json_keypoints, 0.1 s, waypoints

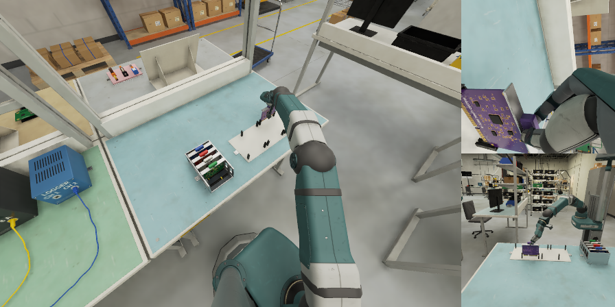R 587 636 128, 59 0 -81, 1 100 0, 0, tips 15 36 124, 16 57 125, 7 44 65. Base. Head 52 58. Camera -17 228 716, 33 42 -85, 79 -62 0
{"arm": {"points": [516.0, 637.0, 224.6, 586.9, 626.5, 127.9, 587.0, 646.5, 127.8], "thumb": [15.4, 36.5, 124.1], "index": [15.9, 57.1, 125.3], "middle": [6.6, 43.9, 64.9]}, "base": [0.0, 0.0, 0.000], "head": [0.906, 1.011]}

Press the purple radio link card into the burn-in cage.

{"arm": {"points": [510.1, 629.3, 307.6, 582.1, 618.9, 211.6, 582.1, 639.8, 211.6], "thumb": [18.2, 61.3, 113.5], "index": [21.1, 32.2, 113.3], "middle": [6.6, 45.0, 63.1]}, "base": [0.6, 0.0, 0.000], "head": [0.903, 1.011]}
